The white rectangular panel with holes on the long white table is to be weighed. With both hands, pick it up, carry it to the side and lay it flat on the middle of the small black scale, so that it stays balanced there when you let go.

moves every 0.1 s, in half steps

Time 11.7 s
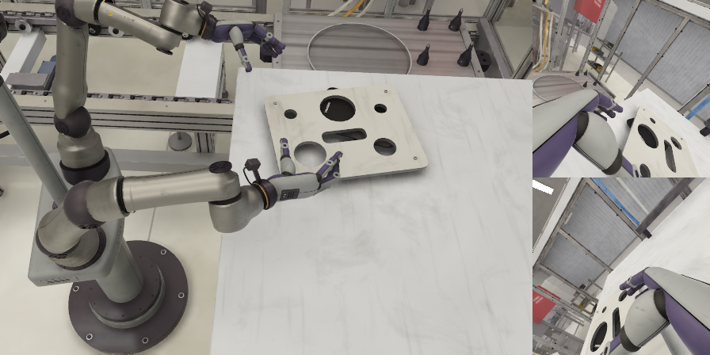C555 R531697412527513595595508471106t516488636i528615637m506615638r483614634 L505700492566543438435491424106t516513635i528385637m505384638r482384634

R502504502r500502500
R498502500500500500500 L500500500
R500502500
hold
R502502500 L502500498500502500500
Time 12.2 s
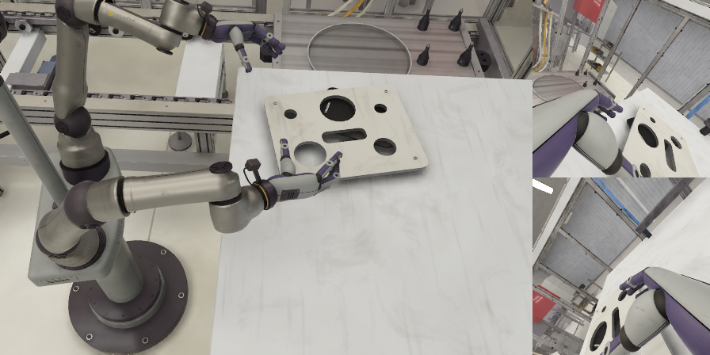C555 R531698412527514595596508471106t516488636i528615637m505616638r482616634 L505700492566543438435491425106t516513635i528385637m505384638r482384634

R504504501498500500500 L509502496502506498500
R506508499495498497500 L518504494506510499500
R508512500493498494500 L524506491507516497500
R511516498493498494500 L532508486509520498500
R511516498492496492500 L538510486511524498500
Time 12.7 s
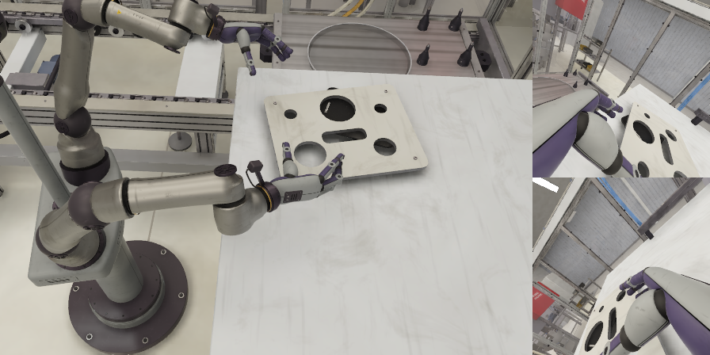C555 R533701412527517595596504472106t516488636i528615637m506616638r482616634 L511701490559545433426495433106t516513635i528385637m505384638r482384634

R513520497490496492500 L543514483513528497500
R515526499490496492500 L544518485513528495500
R513530499490496492500 L543524483513528495500
R511532498489498494500 L536530485511524496500
R511532498493498494500 L531530488509522496500
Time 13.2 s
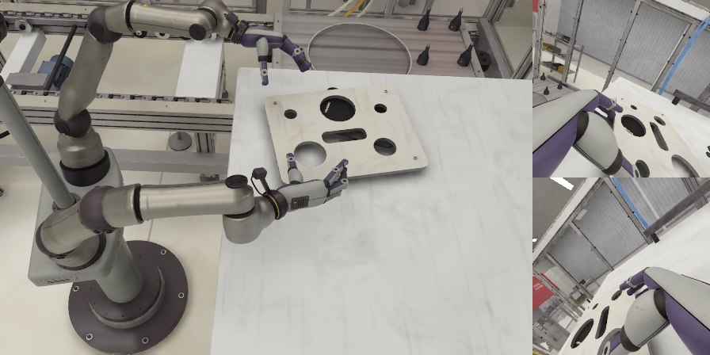C555 R536708411525525593597493476106t516488636i528615637m505616638r482616634 L521707485543551425412505453106t516513635i528385637m505384638r482384634

R509528498495498495500 L524528491507516497500
R504520499 L516520493504510499500
R500510500 L506510499
L502502502
R500500500 L500500500500500500500
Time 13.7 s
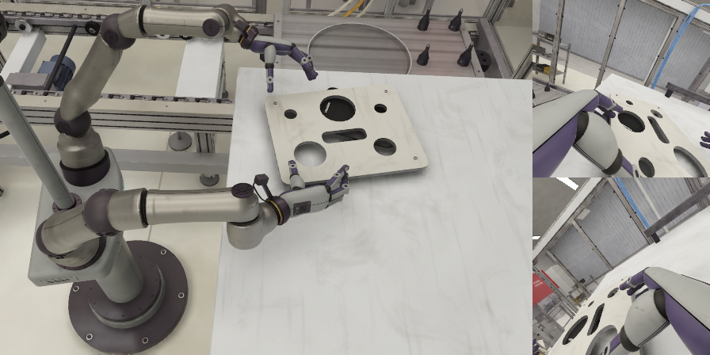C555 R538713411525526593597491477106t516488636i528615637m506616638r482616634 L525712484537553424408507461106t516513635i528385637m505384638r482384634

hold
hold
R500506502498500500500 L499516494
R499514504 L500532490498500500500
R500520508498500500500 L505536489
R504524511 L510530490
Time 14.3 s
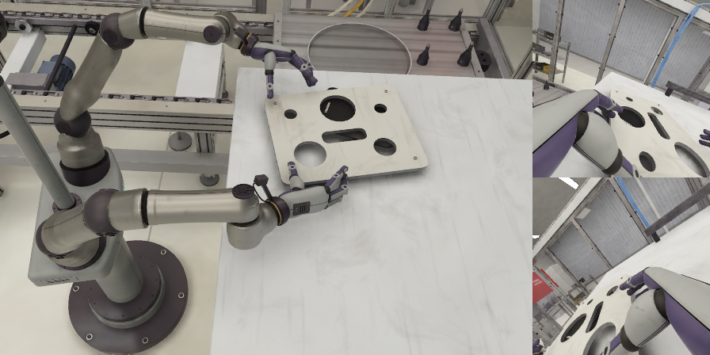C555 R538715412525528593597490477106t516488636i528615637m506616638r482616634 L525717482537553423408507461106t516513635i528385637m505384638r482384634

R504522517 L511524486
R504516521 L510514482
R499506522 L507508477
R497504524 L506504475
R494500529 L505502468
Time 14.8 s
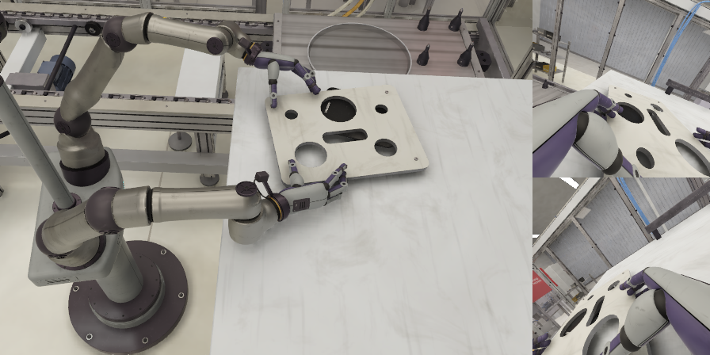C555 R538719417526528592597490476106t516488636i528615637m506616638r482620633 L528721478538553424409507460106t516513635i528385637m505384638r482381633

R494500536r500496501 L506502462
R493500540r501490503 L504502462r501508502
R494498538 L502502464
R493498533r502477508 L499500467498508498500r502518506
Rt500499500r503473510 Lr502522508
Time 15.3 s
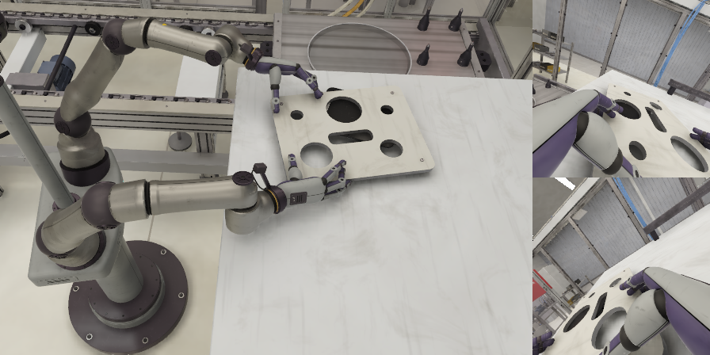C555 R538719420530529591595490472106t517488636i528615637m506616638r480636625 L529721474540553425410507457106t516513635i528385637m505384638r481368627

Rr503469511 L497500475r502525509
Rr503466512 Lr503528509
Rt499500500r504463512 Lr503529509
Rr504461512 Lr503530509
Rr504459511 Lr503532508
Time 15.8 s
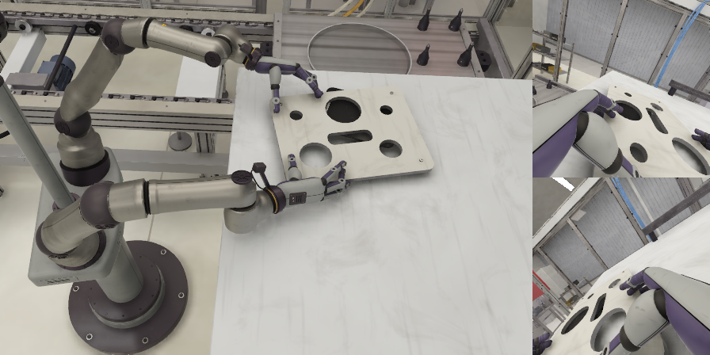C555 R538719419531529590595490471106t517487635i528615637m505616638r481633627 L529721475540554426410508457106t516513635i528385637m506384638r481372629

R493498531504484499500r504457510 Lr503533508
R493498531r504455510 L498498473r503532507
R492492529r504453509 L497494475497512497500r503533507
R492484529505482497500r505452508 L497488475r503535507
R493474533503482495500t499501500r504453506 L497478475497510497500r503536506
